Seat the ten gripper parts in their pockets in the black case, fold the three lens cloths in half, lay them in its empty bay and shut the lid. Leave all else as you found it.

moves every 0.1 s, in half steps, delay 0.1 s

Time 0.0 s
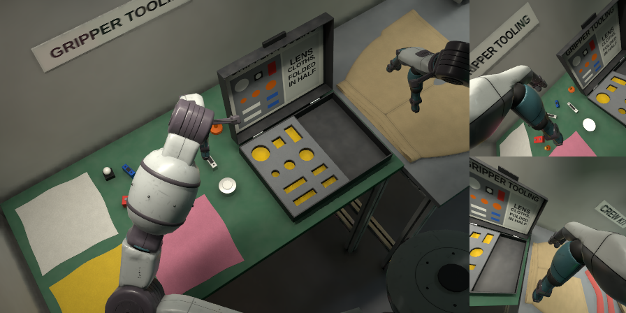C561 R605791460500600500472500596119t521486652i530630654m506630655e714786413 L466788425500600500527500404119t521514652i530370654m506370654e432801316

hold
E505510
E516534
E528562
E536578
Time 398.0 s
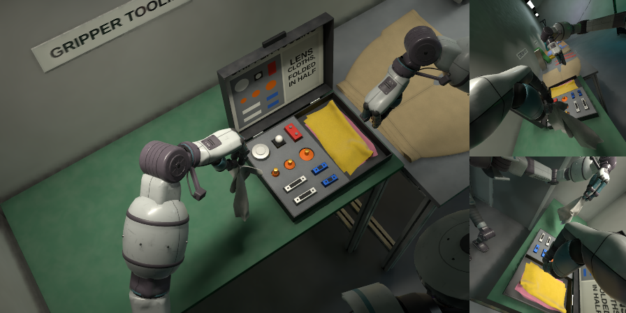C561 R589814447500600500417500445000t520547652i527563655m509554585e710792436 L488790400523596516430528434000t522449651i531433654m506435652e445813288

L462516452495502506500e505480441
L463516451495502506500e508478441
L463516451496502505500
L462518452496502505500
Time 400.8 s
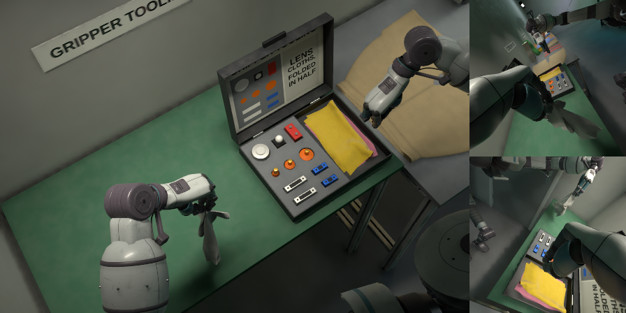C561 R589814447501600500417501445000t520547652i527563655m509554585e710791436 L469799376514598510424517437000t522449651i531433654m506435652e451803261

hold
hold
hold
hold
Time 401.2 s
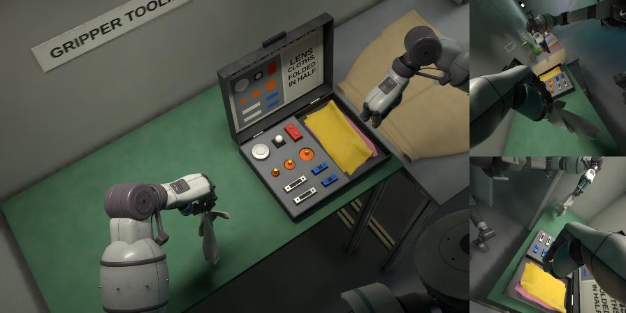C561 R589814447501600500417501445000t520547652i527563655m509554585e710791436 L469799376514598510424517437000t522449651i531433654m506435652e451803261

hold
hold
hold
hold
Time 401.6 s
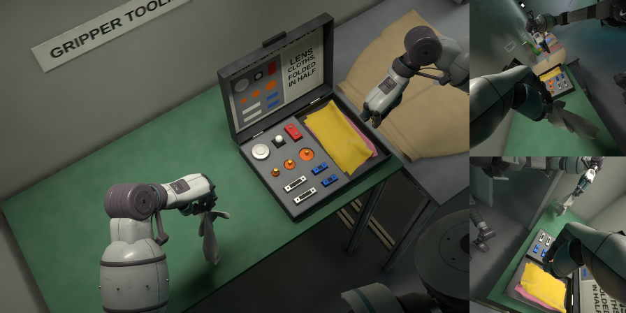C561 R589814447501600500417501445000t520547652i527563655m509554585e710791436 L469799376514598510424517437000t522449651i531433654m506435652e451803261

hold
hold
Rt500499500i500508502
Rt500491502i499521504m499498513
Rt498466505i500545504m498511543
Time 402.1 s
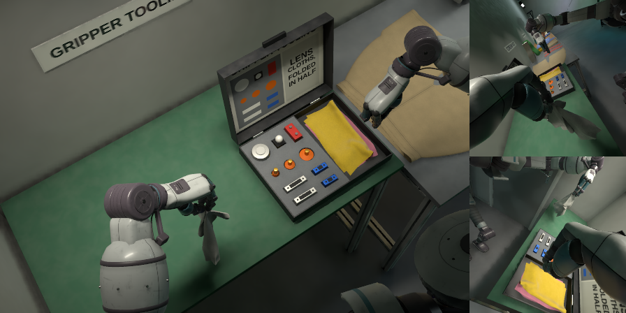C561 R589814447501600500417501445000t519547652i527565655m509554586e710791436 L469799376514598510424517437000t522449651i531433654m506435652e451803261

Rt501451502i503558499m497545563
Rt502451497i504551494m498574552
Rt502467494i503529494m499564525
Rt501483496
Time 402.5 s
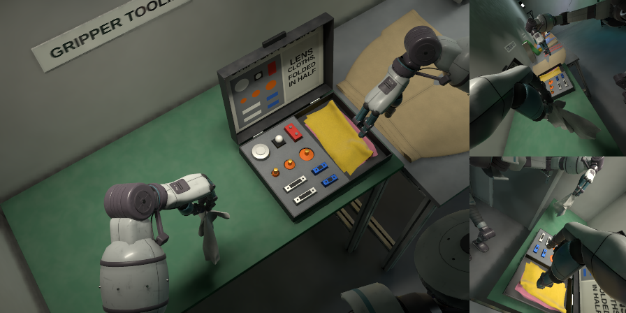C561 R589814447501600500417501445100t520496654i530624655m506608654e710791436 L469799376514598510424517437000t522449651i531433654m506435652e451803261

Rm500512499
Ri500501500
Rm500502500
R492500491502500501500t500504501i500493502m500496500 L499500504
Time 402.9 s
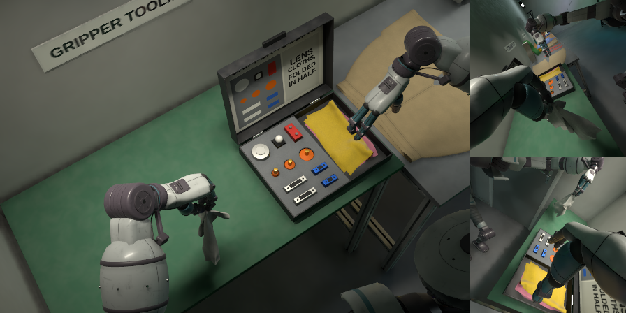C561 R589814447501600500417501445119t521484651i530631653m506630654e710791436 L469799376514598510424517437000t522449651i531433654m506435652e451803261

R477500475506500505500t500508502i500490501m500492500 L498500514500498500500
R457500458510500506500t500510502i500490501m500489500 L496500523498496499500
R441500445514500509500t501511501i500493499m500489500e481486505 L495500530498494499500
R432500438517500511500t500511500i500493499m500489500e478482505 L494500535500492500500
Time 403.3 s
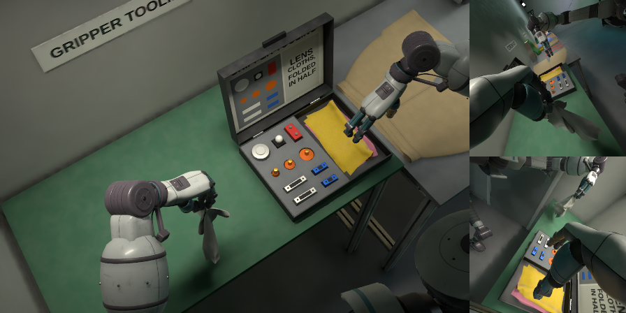C561 R583814442497600505417501445105t521493653i530618655m506620654e708790437 L469799380515598509425517436000t522449651i531433654m506435652e449805266

R431500436517500514500t500511499i500491499m500489500e475482505 L496500536500492500500
R431500436515500513500t500510500i500490500m500489500e465480507 L497496534500494500500
R431502439515500513500t500510500i500490500m500489500e462480507 L496498536500494500500
R427502441517498514500t500511500i500494500m500495500e458474506 L496500536500494500500
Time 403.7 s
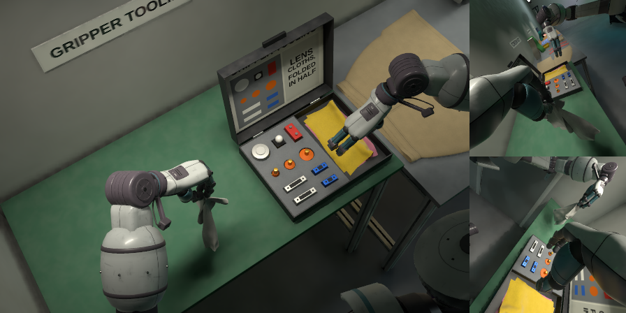C561 R566814428489598518416501445076t521508653i530606655m506605654e700785438 L468799388515598510429517432000t522449651i531433654m506435652e447809274

R427502444517498514500t500509500i500495500m500495500 L496500536500492500500
R427502444517500514500t500503500i500495500m500496500 L496498536500492500500
R426504442518500513500t500498500i500499500m500499500 L497498537500494500500
R426504442518500513500t500505500i500496500m500498500e438466502 L496498536500494500500
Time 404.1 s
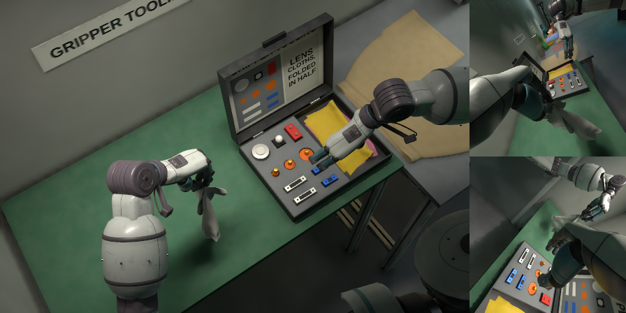C561 R552814418482594529416500445064t521516653i530600655m506600654e689780439 L467799395515598510432517428000t522449651i531433654m506435652e446812282

R426508442515500513500t500501500i500499500e435466500 L496500536500494500500
R424510441517500514500t500502500m500499500e432464497 L496500536498492499500
R424512444517498514500t500508499i500494499m500496499e424470497 L496498536499492502500
R422512447518498513500t500501500i500499500m500499500e420472495 L496498536499494502500
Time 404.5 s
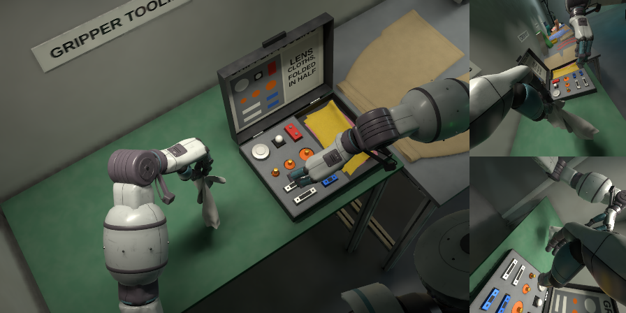C561 R534816405473587541417500445059t521519653i530598654m506598654e674772439 L466798403515599509436516425000t522449651i531433654m506435652e445815291

R421514451518500513500t500499500i500501500e416478494 L497500534500494500500
R418516457518500513500e410484492 L496500536500494500500
R417514462517500514500m500501500e413492492 L496498536500492500500
R418516467515500513500e411500491 L497498531
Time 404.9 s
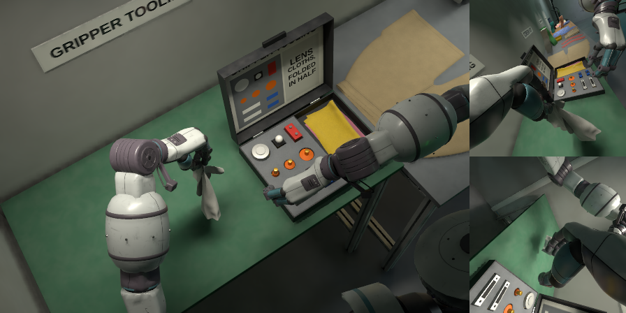C561 R519818397468580550416501445059t521518653i530598654m506598654e656768437 L465798410514599509439516422000t522449651i531433654m506435652e445816299

R417518472514500512500e408506488 L498500524500496500500
R414520475514498509500e409508486 L498498514
R413522476514498509500
R413524476512500510500
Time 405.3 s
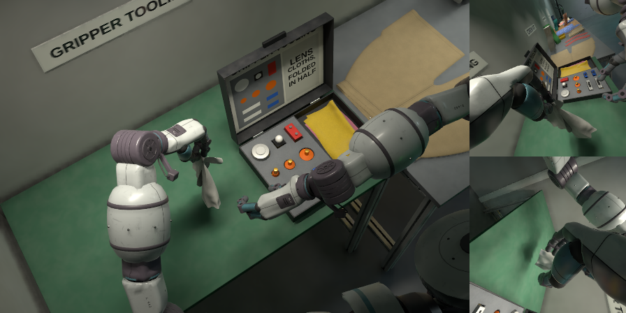C561 R501822391462573557417501445060t521518653i530598654m506598654e637770434 L465798414515599509441516421000t522449651i531433654m506435652e445817303

R412526478512500510500 L500500500502498501500
R422524484511500509500e423522480 L500500500
R440518491509500508500e445512482
R464510496506500505500e465512489 L501500498501500498500
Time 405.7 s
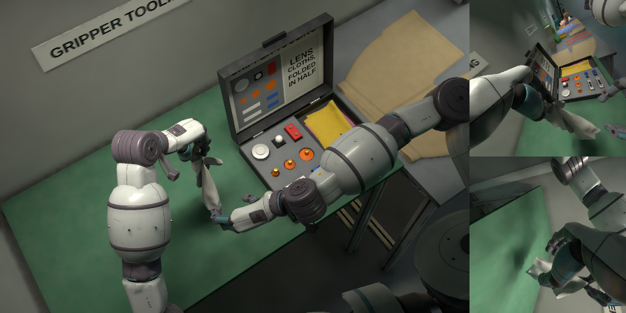C561 R483827387458565563416500445060t521518653i530598654m506598654e621774430 L464798414514599509442516420000t522449651i531433654m506435652e445817302

R486504498e484506494
Re496504499
hold
hold
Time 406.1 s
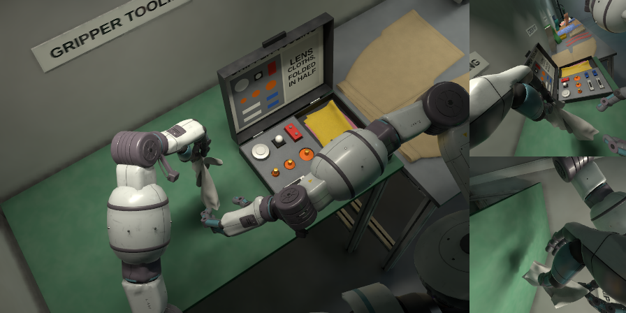C561 R481827387458564564417500445060t521518653i530598654m506598654e619775430 L465798414514598510442517420000t522449651i531433654m506435652e445817302

hold
hold
hold
hold
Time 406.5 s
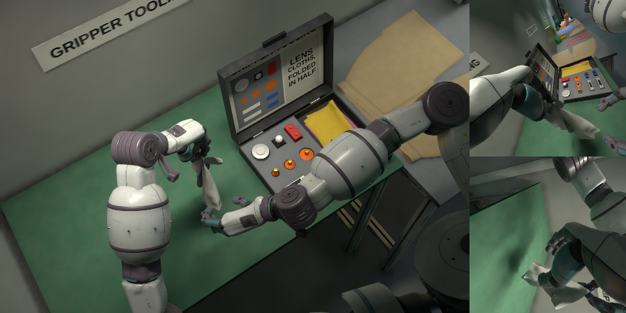C561 R481827387458564564417500445060t521518653i530598654m506598654e619775430 L465798414514598510442517420000t522449651i531433654m506435652e445817302

hold
hold
hold
hold
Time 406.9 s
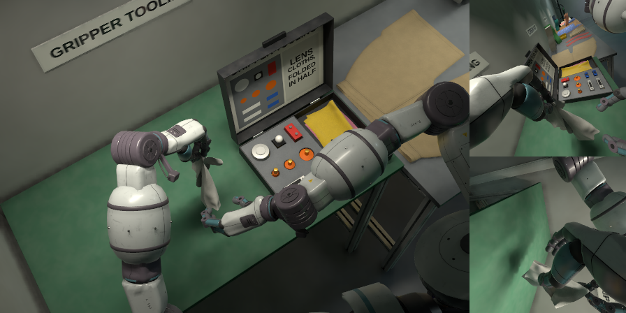C561 R481827387458564564417500445060t521518653i530598654m506598654e619775430 L465798414514598510442517420000t522449651i531433654m506435652e445817302

hold
hold
L498500499500496500500
L495500496500490500500
L494500492500484500500
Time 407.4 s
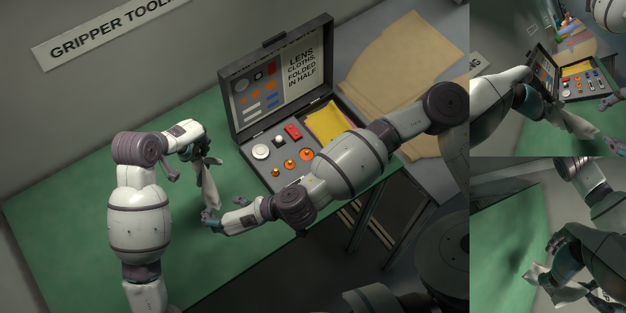C561 R481827387458564564417500445060t521518653i530598654m506598654e619775430 L464798414514598510444516418000t522449651i531433654m506435652e445817300

L493500489500482500500
L493498489500480500500
L493500489500480500500
L493500489500480500500
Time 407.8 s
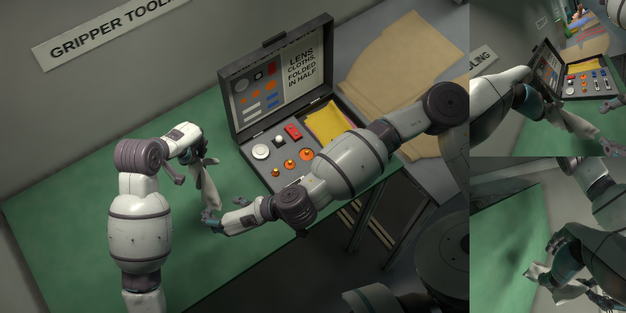C561 R481827387457564564417500445060t521518653i530598654m506598654e619775430 L463798412513599512456516411000t522449651i531433654m506435652e445815293

L493500489500480500500
L492500491500480500500
L492500491502480501500
L493500489502480501500
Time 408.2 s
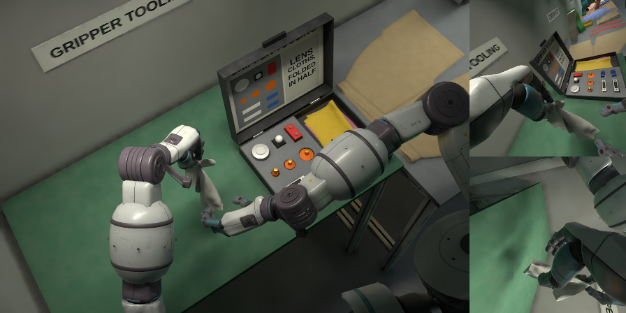C561 R481827387457564564417500445060t521518653i530598654m506598654e619775430 L461798410510599514471516406000t522449651i531433654m506435652e445813287

L493500489500480500500
L493500489500480500500
L492500491500480500500
L492500491500480500500
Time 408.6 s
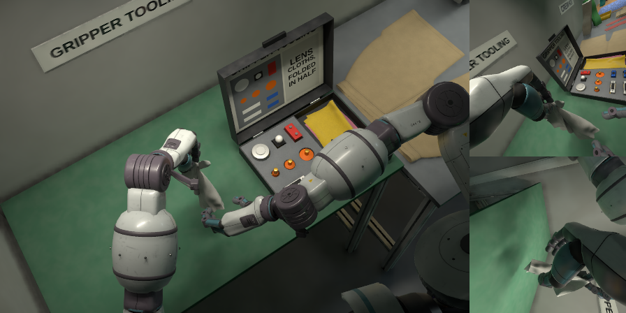C561 R481827387457564564417500445060t521518653i530598654m506598654e619775430 L460798408508599515484516403000t522449651i531433654m506435652e446811281

L492500491500480500500
L493500489502480501500
L493500489502480501500
L493500489500480500500
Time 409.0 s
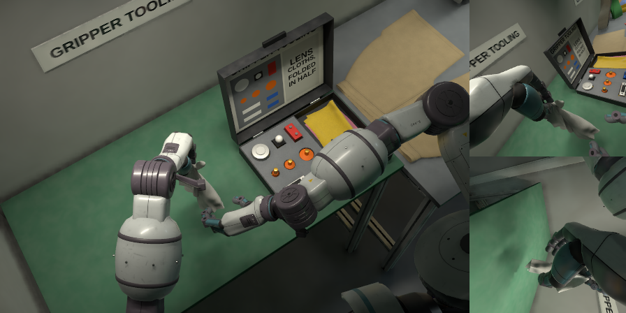C561 R481827387457564564417500445060t521518653i530598654m506598654e619775430 L458798405506599516500516401000t522449651i531433654m506435652e447809275

L492500491500482500500
L495500493500486500500
L498500496500490500500
L497498497500494500500
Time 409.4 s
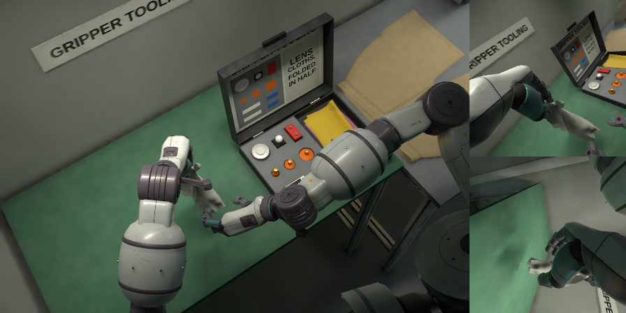C561 R481827387458564564417500445060t521518653i530598654m506598654e619775430 L457798404505599516509516402000t522449651i531433654m506435652e447808273

L498500499
hold
hold
hold
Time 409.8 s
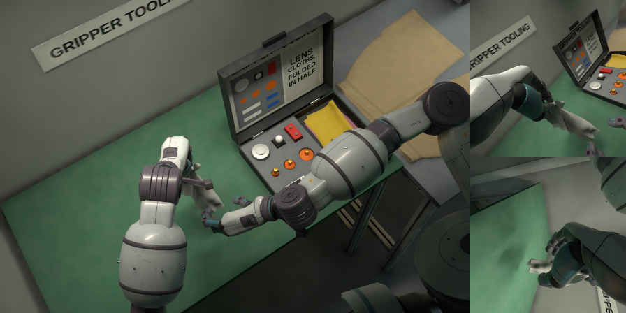C561 R481827387458564564417500445060t521518653i530598654m506598654e619775430 L457798404504599517510516402000t522449651i531433654m506435652e447808272

hold
hold
hold
hold
hold
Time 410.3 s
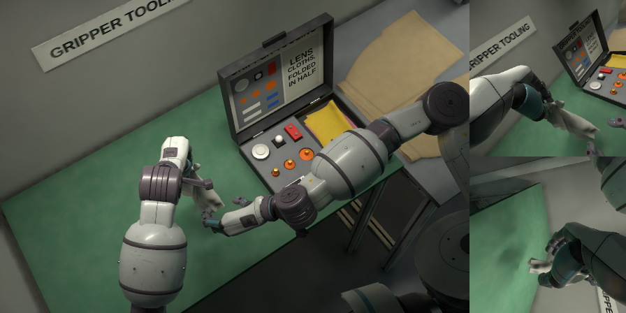C561 R481827387458564564417500445060t521518653i530598654m506598654e619775430 L457798404504599517510516402000t522449651i531433654m506435652e447808272

hold
R497504503504498498500
R493508505507494498500
R491512508510492495500e496502499
R491516511512492495500e493514502
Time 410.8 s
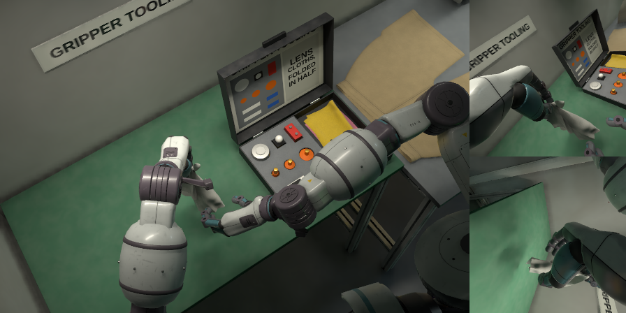C561 R480828387457562565418503443060t521518653i530598654m506598654e618775429 L457798404504599517510516402000t522449651i531433654m506435652e447808272

R490518512512490495500e492522504
R488516514512490495500e492522504
R490516515511492496500
R490516515507496498500
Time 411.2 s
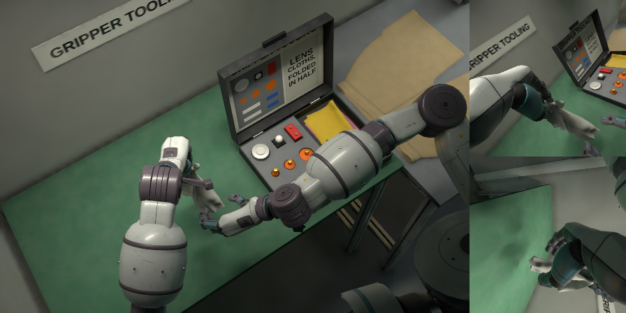C561 R477832391454558568423512438060t521518653i530598654m506598654e617778430 L457798404504599517510516402000t522449651i531433654m506435652e447808272

R490518515506496500500e493518502
R488516514504496498500e496530507
R490518515504496498500e496532507
R490518515504496498500e495532506
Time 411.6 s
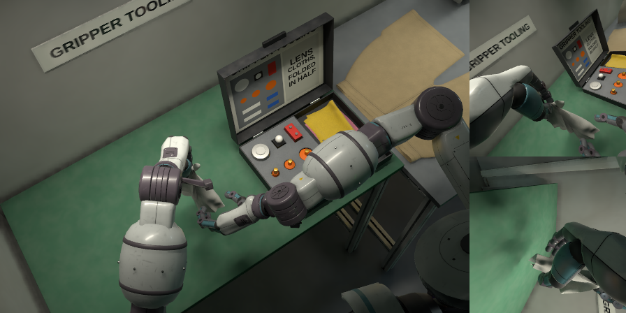C561 R475836394453556568425515436060t521518653i530598654m506598654e616783431 L457798404504599517510516402000t522449651i531433654m506435652e447808272

R491514514504498498500e496524505 L500498500
R495508509504498498500e499508502
R497506503
hold
